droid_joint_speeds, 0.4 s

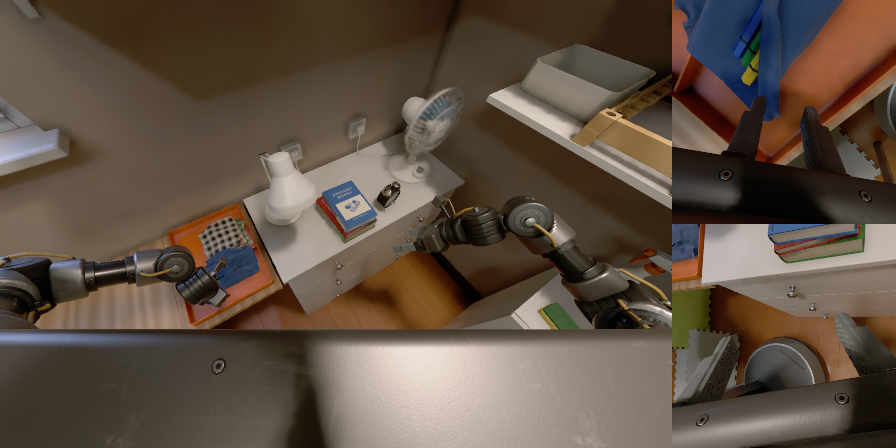R joints 22 47 -30 118 -69 -17 84, 433 -209 249, 23 60 -76, 69 -65 -30, 90. L joints 40 55 -91 109 -58 -56 101, 323 404 78, 16 25 -95, -53 -80 -30, 33. Torso joints 944. Base. Head 0 58. Camera 119 0 845, 53 0 -85, 0 -100 0

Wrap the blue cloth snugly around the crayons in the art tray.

[0.01, 0.00, 0.00, 0.01, -0.01, 0.00, 0.01, 0.18, -0.09, -0.27, -0.09, -0.27, -0.12, -0.49, 0.31, 0.70, -0.003, 0.000, 0.000, 0.000, 0.00, 0.00]
